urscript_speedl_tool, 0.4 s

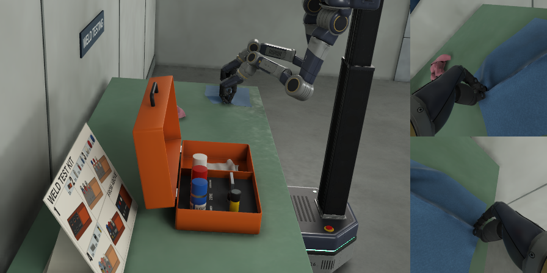R 172 821 2559, 0 100 0, -100 0 5, 0, tips 13 36 125, 18 51 126, 8 50 125, -10 40 62, -21 40 56. L 161 821 2327, 0 100 0, 100 0 -5, 0, tips 15 -35 126, 25 -47 124, 6 -48 125, -9 -40 60, -21 -40 54. Base. Camera 837, 3 40 92, 100 -7 0

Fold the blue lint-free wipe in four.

speedl(in_tool([0.001, 0.000, -0.008, 0.00, 0.00, 0.00]), a=5) # right
rq_move(255) # right
set_thumb([0.000, 0.000, 0.000]) # right
set_index([0.000, 0.000, 0.000]) # right
set_middle([0.000, 0.000, 0.000]) # right
set_ring([0.000, 0.001, -0.007]) # right
set_little([-0.002, 0.002, -0.007]) # right
speedl(in_tool([-0.001, 0.000, -0.010, 0.00, 0.00, 0.00]), a=5) # left
rq_move(255) # left
set_thumb([0.000, 0.000, 0.000]) # left
set_index([0.000, 0.000, 0.000]) # left
set_middle([0.000, 0.000, 0.000]) # left
set_ring([0.000, -0.001, -0.004]) # left
set_little([-0.001, -0.003, -0.006]) # left
set_base([0.000, 0.000, 0.000])
